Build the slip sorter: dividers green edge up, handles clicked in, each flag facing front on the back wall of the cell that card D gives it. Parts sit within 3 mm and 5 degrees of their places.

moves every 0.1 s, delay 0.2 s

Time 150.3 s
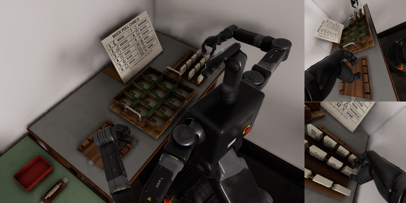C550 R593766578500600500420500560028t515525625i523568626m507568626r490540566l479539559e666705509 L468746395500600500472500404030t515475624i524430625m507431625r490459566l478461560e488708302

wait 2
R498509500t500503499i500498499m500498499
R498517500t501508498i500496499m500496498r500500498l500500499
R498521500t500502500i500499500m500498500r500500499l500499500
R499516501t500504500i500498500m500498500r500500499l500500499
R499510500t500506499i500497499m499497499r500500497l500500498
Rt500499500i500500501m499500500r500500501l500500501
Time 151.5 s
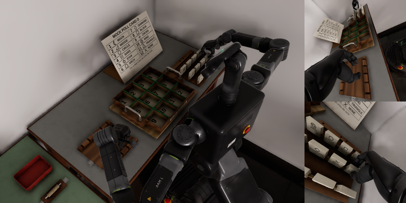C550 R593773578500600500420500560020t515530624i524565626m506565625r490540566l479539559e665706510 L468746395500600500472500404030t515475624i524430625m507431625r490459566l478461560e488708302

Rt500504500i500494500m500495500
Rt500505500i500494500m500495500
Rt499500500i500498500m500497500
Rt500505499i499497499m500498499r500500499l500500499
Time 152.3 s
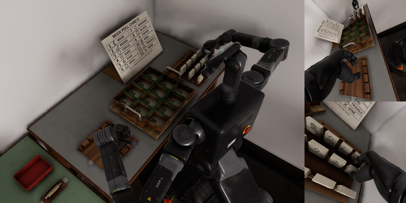C550 R593773578500600500420500560011t515532625i524558626m506559625r490540564l478539558e665706510 L468746395500600500472500404030t515475624i524430625m507431625r490459566l478461560e488708302

Rm500493498r500500497l501501498
Rr500500497l500500498
hold
R499493500r500501497l500500498
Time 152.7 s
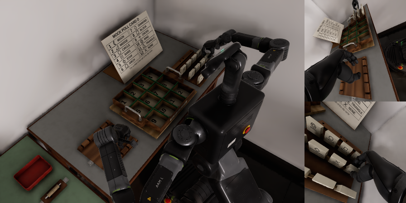C550 R593774578500600500420500560010t515533624i524558626m507559625r490540561l479540555e665706510 L468746395500600500472500404030t515475624i524430625m507431625r490459566l478461560e488708302

R500482500
R498466499r500501498l500501498
R494452497
R486446493i498493498r499501498l500501498
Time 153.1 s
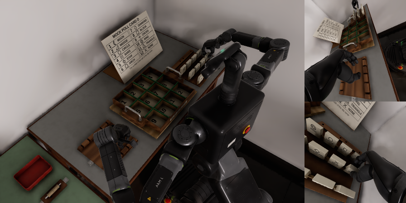C550 R593769578500600500420500560010t516533624i524558626m507558626r490541558l479540553e666706509 L468746395500600500472500404030t515475624i524430625m507431625r490459566l478461560e488708302

R476450486
R465461480
R455475474
R450488471
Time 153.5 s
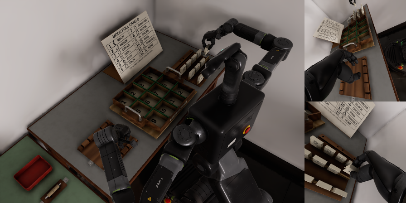C550 R587750574500600501420500560010t516533624i524558626m507558626r490542556l478541551e665704510 L469746395500600500472500404030t515475624i524430625m507431625r490459566l478461560e488708302

R448495470e479494516
R448498469e475492517
R448499469
R448500469
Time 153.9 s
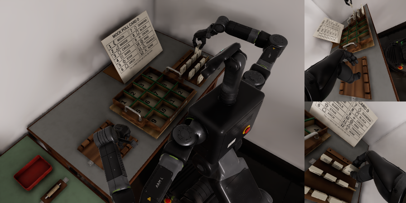C550 R567745563500600500420500560010t516533624i524558626m507558626r490542556l478541551e656702516 L468746395500600500472500404030t515475624i524430625m507431625r490459566l478461560e488708302

R448500469500500501500
R448500469
R448499469
R448499469e453491514
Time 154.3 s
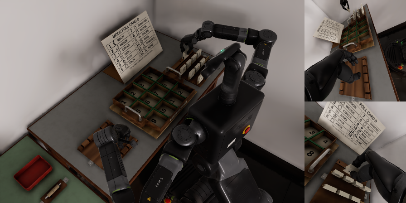C550 R547745550500600500420499560010t516533624i524558626m507558626r490542556l478541551e643700523 L468746395500600500472500404030t515475624i524430625m507431625r490459566l478461560e488708302

R449500470
R448499469
R448501469
R448499469e445496503
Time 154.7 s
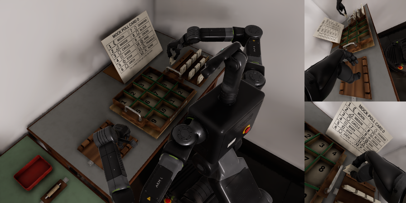C550 R524745536500600500420499560010t516533624i524558626m507558626r490542556l478541551e623698528 L468746395500600500472500404030t515475624i524430625m507431625r490459566l478461560e488707302

R449499470e445494499
R450499470e445495495
R450498469e446496491
R450499469500500501500e445498487
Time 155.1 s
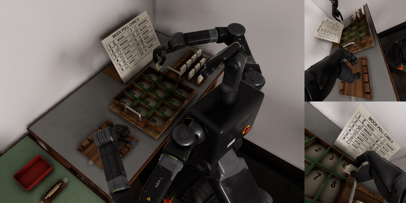C550 R503745523500600500420500560010t516533624i524558626m507558626r490542556l478541551e600696528 L468746395500600500472500404030t515475624i524430625m507431625r490459566l478461560e488709302

R450499469t502513497r500501500e445498483
R450499469
R450499470
R449500469
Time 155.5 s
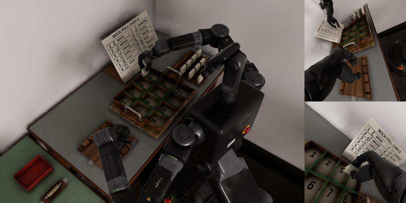C550 R483745511499600500420499561010t516533625i524558626m507558626r490542556l478541551e579695521 L468746395500600500472500404030t515475624i524430625m507431625r490459566l478461560e488708302

R450501469501500501500e450501467
R452504470e453503464
R455510473e458507463
R463520477
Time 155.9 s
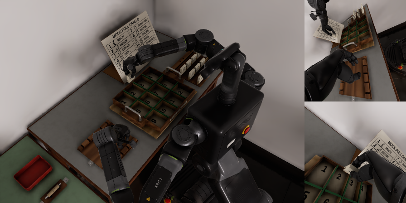C550 R465745499499600501420499560010t516533625i524558626m507558626r490543556l478541551e559696508 L468746395500600500472500404030t515475624i524430625m507431625r490459566l478461560e488708302

R474528484e474524474
R485530492e486528484
R494526497
R499516500
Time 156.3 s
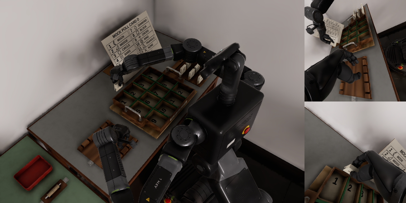C550 R451754491499600501420499560010t516533625i524558626m507558626r490543556l478541551e548704498 L468746395500600500472500404030t515475624i524430625m507431625r490459566l478461560e488708303

hold
hold
R502499500
hold
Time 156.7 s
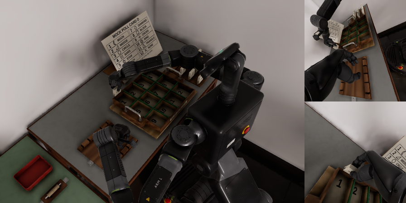C550 R450760490499600501420498560010t516533625i524558626m507558626r490543556l478541551e547707497 L468746395500600500472500404030t515475624i524430625m507431625r490459566l478461560e488708303

hold
hold
hold
hold
R503499500
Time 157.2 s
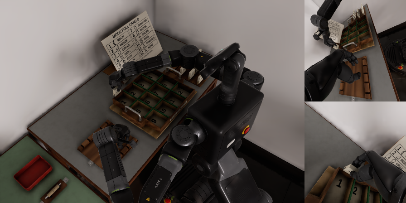C550 R450760490499600501420498560010t516533625i524558626m507558626r490543556l478541551e548707497 L468746395500600500472500404030t515475624i524430625m507431625r490459566l478461560e488708302

hold
hold
hold
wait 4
R501499501499499499500
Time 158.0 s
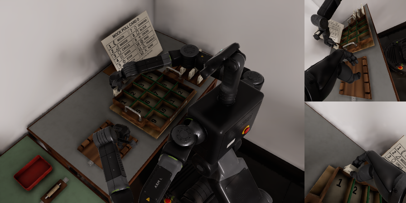C550 R451760490499600501420498560010t516533625i524558626m507558626r490543556l478541551e548707498 L468746395500600500472500404030t515475624i524430625m507431625r490459566l478461560e488708302

R500499501499498498500
R500499501499498497500
R500500500
R501502500
R502504500
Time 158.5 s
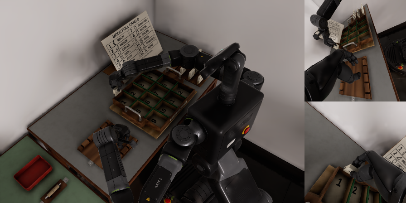C550 R450760490502600500419501559010t516533625i524558626m507558626r490543556l478541551e547707497 L468746395500600500472500404030t515475624i524430625m507431625r490459566l478461560e488708302

R502505501
R501504501
R501504501
R501504500
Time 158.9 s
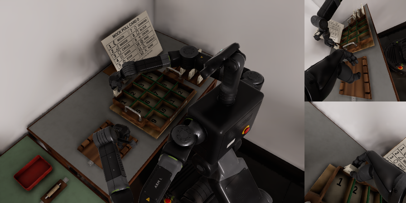C550 R451762490502600500419502559010t516533625i524558626m507558626r490543556l478541551e547709497 L468746395500600500472500404030t515475624i524430625m507431625r490459566l478461560e488708302

R501505500
R501504500
R501504500
R501504501
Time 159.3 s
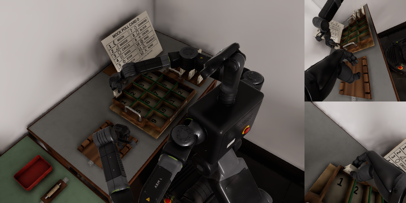C550 R451764490502600500419502559010t516533625i524558626m507558625r490543556l478541551e547710496 L468746395500600500472500404030t515475624i524430625m507431625r490459566l478461560e488708302

R501505501
R501504500
hold
hold
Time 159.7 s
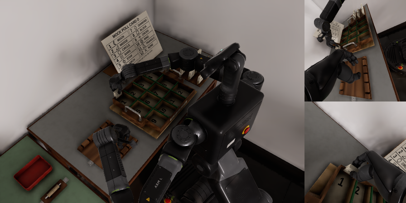C550 R451766490502600500419502559010t516533625i524558626m507558625r490543556l478541551e547711496 L468746395500600500472500404030t515475624i524430625m507431625r490459566l478461560e488708302

hold
Rt501507498i500497499m499497499
Rt500499500i500499500m500499500
Ri500501500m500501500
Rt500499500i500502500m500502500
Rt500499500i500503500m500503500
Rt500498500i500503500m500503500
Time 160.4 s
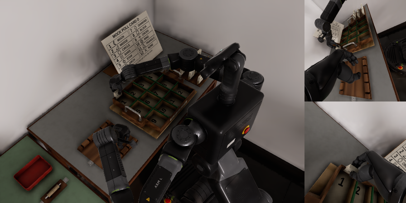C550 R451767490502600500419502559014t516531625i524560626m507559626r490543556l478541551e547711496 L468746395500600500472500404030t515475624i524430625m507431625r490459566l478461560e488708302

Rt500495500i499506500m500505500r500500503l500500502
Rt499497499i499504499r500499504l500499503
Rt499499499r500498507l501498506
hold
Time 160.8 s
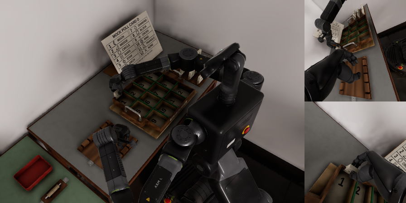C550 R451767490502600500419502559023t516527625i523565625m507565626r490542559l478541553e547711496 L468746395500600500472500404030t515475624i524430625m507431625r490459566l478461560e488708302

R501493501t500498500i500503500m500503499r500500503l500500503
R501482501r500500502l500500502
R507468503t500498500r500500502l500500502
R516457506e511475515
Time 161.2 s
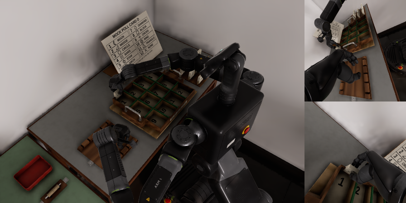C550 R451763490502600500419502559027t515526624i523568625m507567625r490541564l478540558e547710496 L468746395500600500472500404030t515475624i524430625m507431625r490459566l478461560e488708302

R529457513r500500502e523473526
R542467518
R551482522
R556492524
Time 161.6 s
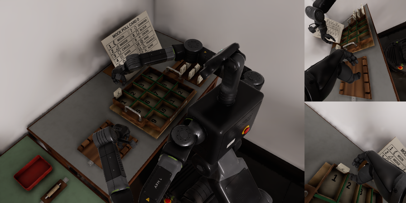C550 R463748496501600500419501559027t515526624i523568625m507568625r490541566l478539559e556701506 L468746395500600500472500404030t515475624i524430625m507431625r490459566l478461560e488708302

R557498525e549498533
R557499524e551499529
R556500524e553500525
R556500524e554500521
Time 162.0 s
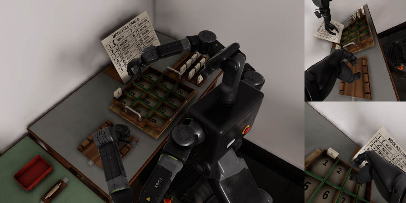C550 R485747505501600500419501559027t515526624i523568625m507568625r490541566l478539559e576700520 L468746395500600500472500404030t515475624i524430625m507431625r490459566l478461560e488708302

R557501525e556499517
R556500524499501500500
R557500525
R556500524
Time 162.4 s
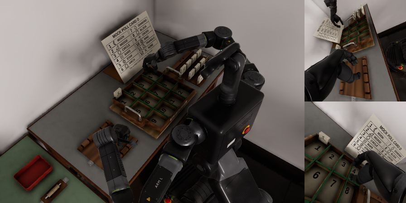C550 R504747514501600500419501559027t515526624i523568625m507568625r490541566l478539559e598700528 L468746395500600500472500404030t515475624i524430625m507431625r490459566l478461560e488708302

R556500524
R556500524e560500495
R556500525
R556500525500500500500
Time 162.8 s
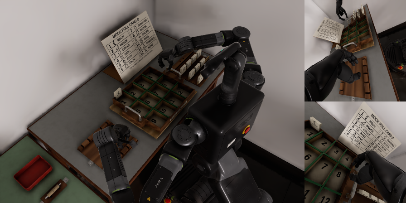C550 R526747523501600500420501560027t515526624i523568625m507568625r490541566l478539559e623702528 L468746395500600500472500404030t515475624i524430625m507431625r490459566l478461560e488708302

R556501524500501500500
R555500525
R555499525
R555500524
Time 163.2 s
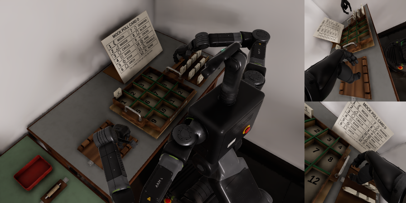C550 R548747533500600500420500560027t515526624i523568625m507568625r490541566l478539559e646703522 L468746395500600500472500404030t515475624i524430625m507431625r490459566l478461560e488708302

R555500524500500500500
R555500525
R555501525
R555503525500501500500
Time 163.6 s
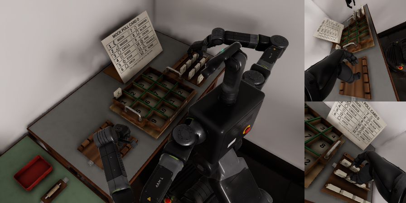C550 R572747544500600500420500560027t515526624i523568625m507568625r490541566l478539559e665704510 L468746395500600500472500404030t515475624i524430625m507431625r490459566l478461560e488708302

R551510523e527502472
R544518520e520503477
R535528516e515504483
R523533512
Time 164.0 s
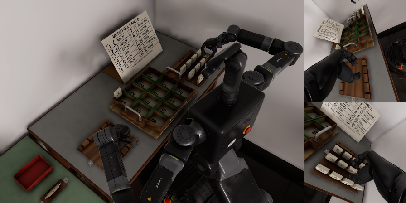C550 R592752553500600500421500561027t515526624i523568625m507568625r490541566l478539559e677704498 L469746395500600500472500404030t515475624i524430625m507431625r490459566l478461560e488709302

R512534507
R504527503
R501517501
R500508500
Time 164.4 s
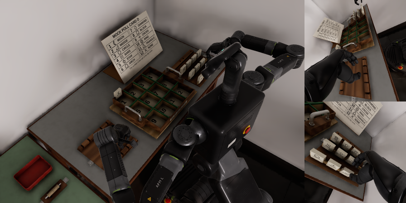C550 R597764555500600500421500561027t515526624i523568625m507568625r490541566l478539559e678705496 L468746395500600500472500404030t515475624i524430625m507431625r490459566l478461560e488708302

hold
hold
hold
hold
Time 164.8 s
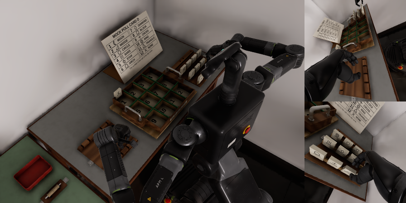C550 R597766555500600500421500561027t515526624i523568625m507568625r490541566l478539559e678705496 L469746395500600500472500404030t515475624i524430625m507431625r490459566l478461560e488708302

hold
R498500501
R497500501
R497500501
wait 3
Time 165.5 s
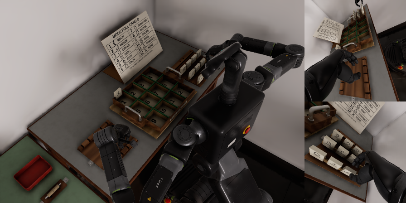C550 R596766555500600500421500561027t515526624i523568625m507568625r490541566l478539559e678705496 L468746395500600500472500404030t515475624i524430625m507431625r490459566l478461560e488708302

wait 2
R499509501t500501500
R498518501t500506499i500498500m499498500r500500499
R498521501t500502500r500499500
R499516500t500502500i500499500m500499500
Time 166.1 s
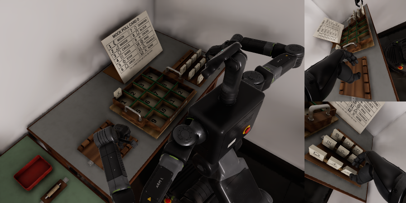C550 R596770555500600500421500561024t515528624i523567625m506567625r490541566l478539559e678705497 L468746395500600500472500404030t515475624i524430625m507431625r490459566l478461560e488708302

R500509500t500505499i500497499m500498499r500500498l501500499
Rt500501500i500499500m501500500r500501500l501500501
Rt500504499i500498500m500498500r500500499l501500500
Rt500499501i500500501m500500501r500500501l500500501
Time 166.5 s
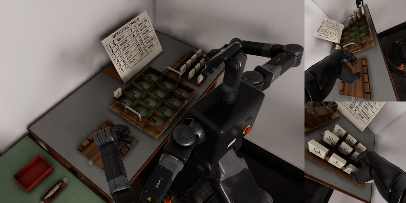C550 R596773555500600500421500561019t515531624i523565625m507566625r490541565l479539559e677705498 L469746395500600500472500404030t515475624i524430625m507431625r490459566l478461560e488708302

Rt500502501i500496501m500496501
Ri500496500m500496500
Rt500504500i500494500m500495500
Rt500505500i500493500m500495500
Rt500501500i500496500m500495500
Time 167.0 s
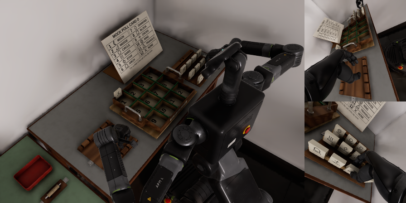C550 R596773555500600500421500561014t515533625i523561626m506562625r490540566l479539559e677705498 L468746395500600500472500404030t515475624i524430625m507431625r490459566l478461560e488708302

R499500501t500504499i500498499m500499499
Rt501509497i499497498m500498498r500500498l500500499
Rt501514496i499495498m500497498r500500497l500500497
Rt501513496i499494498l501500497
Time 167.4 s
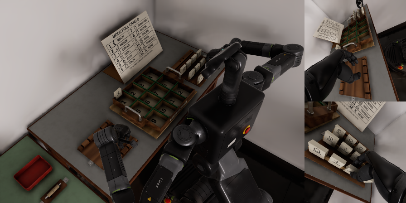C550 R596773555500600500421500561012t515533625i524559626m507560625r490540566l479539559e677705498 L469746395500600500472500404030t515475624i524430625m507431625r490459566l478461560e488708302

Ri499493498m499494498r500500497
Rr500500497l501501498
Rl500500498
Rr500500497l500500498
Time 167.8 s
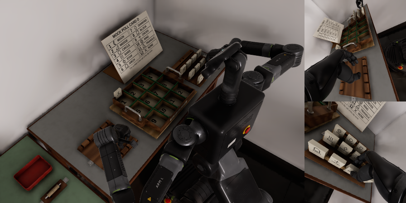C550 R596773555500600500421500561010t515534624i524560626m506560625r490540562l479539556e677705498 L469746395500600500472500404030t515475624i524430625m507431625r490459566l478461560e488708302

Rl500500498
hold
R499493501r500501497l500501498
R499482501
R497467500
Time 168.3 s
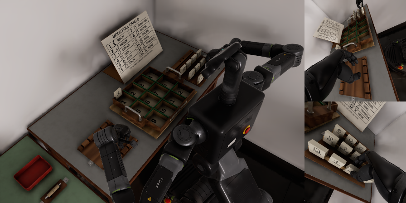C550 R596773555500600500421500561010t515534624i524559626m506560625r490540559l479540553e677705498 L469746395500600500472500404030t515475624i524430625m507431625r490459566l478461560e488708302

R494454498r499501499l500501499
R485448495
R475450492
R462460488r500502499
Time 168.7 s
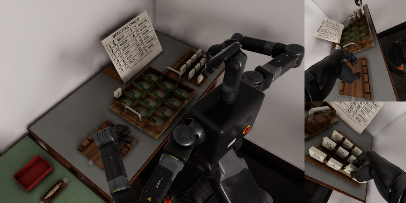C550 R594757554500600501421499561010t515534624i524559626m506560625r490542557l478542551e678704497 L469746395500600500472500404030t515475624i524430625m507431625r490459566l478461560e488708302

R452474485
R445487482
R443495481
R444499481e463496532
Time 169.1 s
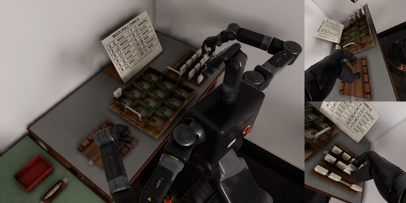C550 R577745548500600500421500561010t515534624i524559626m506560625r490543556l478542551e669704506 L468746395500600500472500404030t515475624i524430625m507431625r490459566l478461560e488708302

R444499481e460494530
R443499481500500501500e454494529
R443500480e450498527
R444500481e448497524
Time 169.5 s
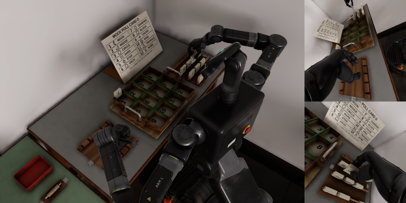C550 R557745541500600500421500561010t515534624i524559626m506560625r490543556l478542551e652702519 L468746395500600500472500404030t515475624i524430625m507431625r490459566l478461560e488708302

R444499481e445495520
R443499481
R444499481
R445500481
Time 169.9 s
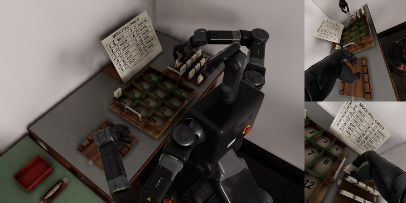C550 R535745533500600500421500561010t515534624i524559626m506560625r490543556l478542551e630701527 L468746395500600500472500404030t515475624i524430625m507431625r490459566l478461560e488708302

R444499480501499501500
R444499480e442496500
R445499481e443496496
R445499481e441495491
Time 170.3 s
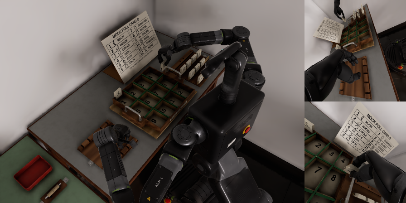C550 R512745525499600500420499560010t515534624i524559626m506560625r490543556l478542551e607700529 L468746395500600500472500404030t515475624i524430625m507431625r490459566l478461560e488708302

R445499481
R445499481
R445501481
R447505481
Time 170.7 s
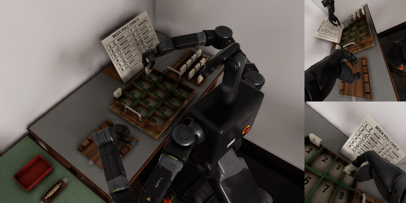C550 R490745517500600501420499560010t515534624i524559626m506560625r490543556l478542551e584699524 L468746395500600500472500404030t515475624i524430625m507431625r490459566l478461560e488708302

R451512483e454505475
R460521486
R473529491
R485530495
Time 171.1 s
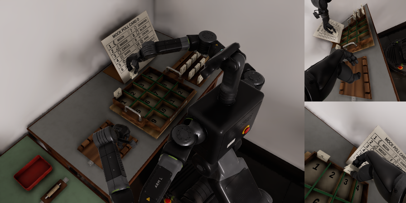C550 R469748510500600500420499560010t515534624i524559626m506560625r490543556l478542551e565702514 L468746395500600500472500404030t515475624i524430625m507431625r490459566l478461560e488708302

R494526499
R499515500
R502507501
hold
